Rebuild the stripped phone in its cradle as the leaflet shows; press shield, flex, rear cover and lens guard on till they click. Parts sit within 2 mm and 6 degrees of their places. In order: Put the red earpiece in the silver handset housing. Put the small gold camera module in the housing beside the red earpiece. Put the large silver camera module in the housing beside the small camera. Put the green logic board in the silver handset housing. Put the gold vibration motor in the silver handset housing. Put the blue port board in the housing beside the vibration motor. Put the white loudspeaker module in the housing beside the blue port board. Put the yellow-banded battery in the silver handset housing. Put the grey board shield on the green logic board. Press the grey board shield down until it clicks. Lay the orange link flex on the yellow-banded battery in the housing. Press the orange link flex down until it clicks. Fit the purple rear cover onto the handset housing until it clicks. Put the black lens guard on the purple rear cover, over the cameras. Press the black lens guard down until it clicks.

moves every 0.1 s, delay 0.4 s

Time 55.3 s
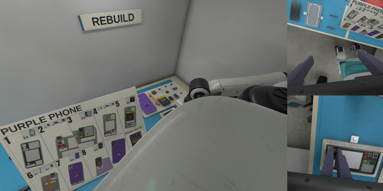C544 R542638325500600498452501588009e609545304 L419519234500600500562500578128e420478164 E449544

hold
R500500500500500500505
hold
hold
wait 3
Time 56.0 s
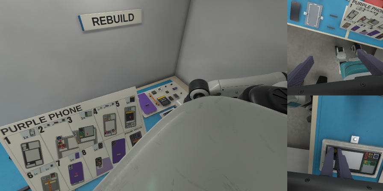C544 R542639325500600499452501588009e609545304 L419519234500600500562500578128e420478164 E449544

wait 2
R500493500
R501484503500501500500
R502475514500509500500
R502471526500517500527e501506497
R503478543500523500500e495510509
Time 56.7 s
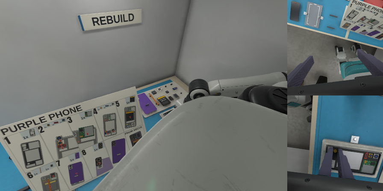C544 R542639325500600499452501588014e609545304 L419519234500600500562500578128e420478164 E449544

R504489556500528500500
R505496562500532499500
R505499562501534499500
R505500562501535499500e482501529
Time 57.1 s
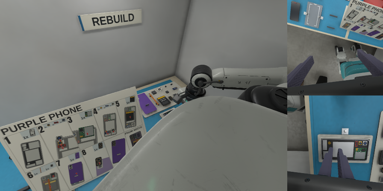C544 R543628334499600499468501595014e610546302 L419519234500600500562500578128e420478164 E449544

R505500563501536499500
R505500563501536499500
R505501562502534499500
R506501560502532499500
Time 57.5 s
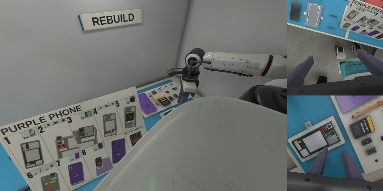C544 R544626360499600499517502599041e604546313 L419519234500600500562500578128e420478164 E449544

R506501557501530499500
R505501549501526499500
R504501539502520499500
R503501527502511499500
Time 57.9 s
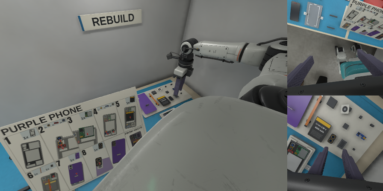C544 R546626387499600499565501576041e593544328 L419520234500600500562500578128e419478164 E449544

R502501517501504499500
R502501508
hold
R501500501
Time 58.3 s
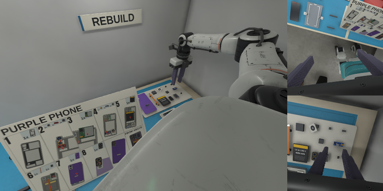C544 R548626407499600499587501549041e578541339 L419520234500600500562500578128e420478163 E449544

hold
hold
hold
R500506500
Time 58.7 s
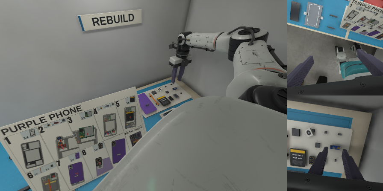C544 R548626410500600499588500547041e573541342 L419520234500600500562500578128e419478164 E449544

R500512500
R500519500
R499524500
R500523500
R500517500
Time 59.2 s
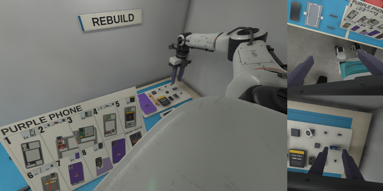C544 R548629410500600500588500547041e572541342 L419520234500600500562500578128e419478164 E449544

R500511500
R500507500
hold
R500501500
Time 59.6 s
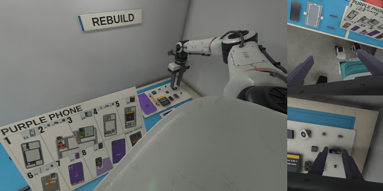C544 R548638410500600500588500547041e570543343 L419520234500600500562500578128e419478164 E449544

hold
R500500500
hold
hold
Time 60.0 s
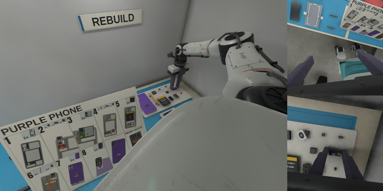C544 R548640410500600500588500547041e569544344 L419520234500600500562500578128e419478164 E449544

R500500500500500500492
hold
hold
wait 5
R500493499
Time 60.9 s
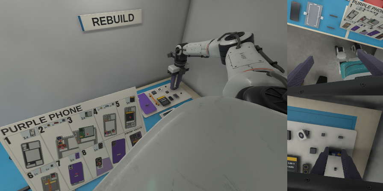C544 R548640410500600500588500547035e569544344 L419520234500600500562500578128e419478164 E449544

R499485495
R499482480500500501500
R499483463
R498488449499500501500
R496495441499500502500e543509464
R496499437498500502500e540512462
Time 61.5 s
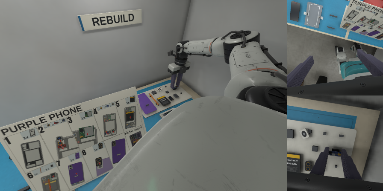C544 R548635406500600500588500548035e575542341 L419520234500600500562500578128e420478164 E449544

R496501436498500503500
R497501436498500503500
R497501436497500502500
R497500436497500502500e521502465
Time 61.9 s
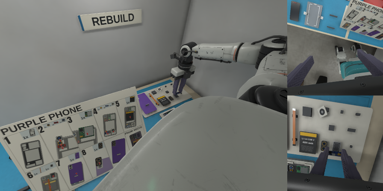C544 R547631385498600500588502548035e590543330 L419519234500600500562500578128e420478164 E449544

R497501436497500502500e520504462
R497502438497500502500
R497503442498500503500
R498506451498500502500
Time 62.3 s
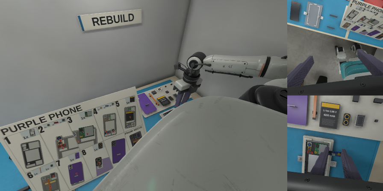C544 R546631354494600498588506547035e606546309 L419519234500600500562500578128e420478164 E449544

R498509462498500502500e505499480
R499512478e502503489
R500511491498500501500
R500507497
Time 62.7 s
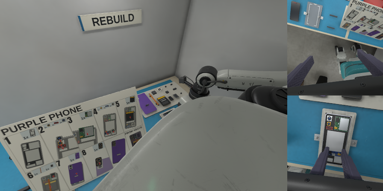C544 R545633332491600497588509547035e612546297 L419520234500600500562500578128e419478164 E449544

hold
hold
hold
hold
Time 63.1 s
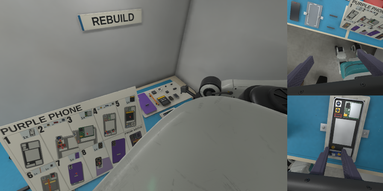C544 R544637324490599495588512547035e613546292 L419519234500600500562500578128e420478164 E449544

R500501501
R500503501
R500503501
R500503500
hold
R500501500
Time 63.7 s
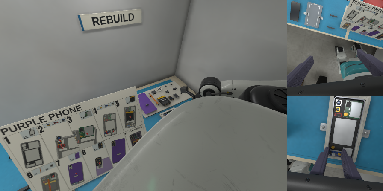C544 R544637324490599495588512547035e613546292 L419519234500600500562500578128e420478164 E449544

hold
hold
hold
R500500500500499501504
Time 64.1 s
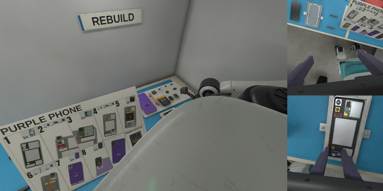C544 R544638324490599495588512547035e613546293 L419519234500600500562500578128e420478164 E449544

hold
R500500500500500500500
hold
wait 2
R500494501
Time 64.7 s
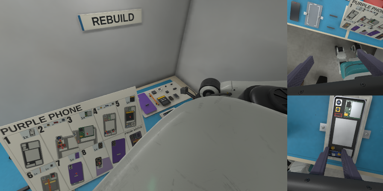C544 R544638324489599494587512548039e613546292 L419519234500600500562500578128e420478164 E449544

R499486503501501500500
R496480513502506500500
R491477527504512500493e499505507
R486483541506516500500e494511520
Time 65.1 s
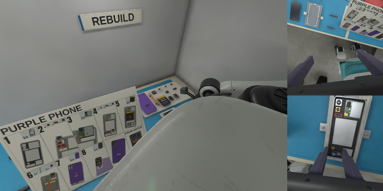C544 R544638324489599494587512548039e613546292 L419519234500600500562500578128e420478164 E449544

R483492551507519500500
R482497556508522500500
R482499557509523499500
R482500556509524498500e474499545
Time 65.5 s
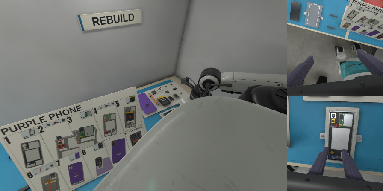C544 R541629332488599501592511537039e613547293 L419519234500600500562500578128e420478164 E449544

R482500556509525497500
R482500557509524496500
R482500556508523496500
R483500553507522496500
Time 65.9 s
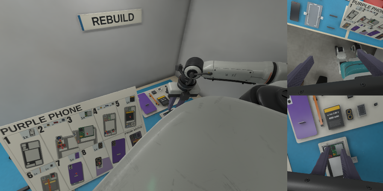C544 R533628356493599515600507505032e606548310 L419519234500600500562500578128e420478164 E449544

R485500549506521496500
R487501541505518496500
R490500532504514496500e461491519
R493500522503508498500
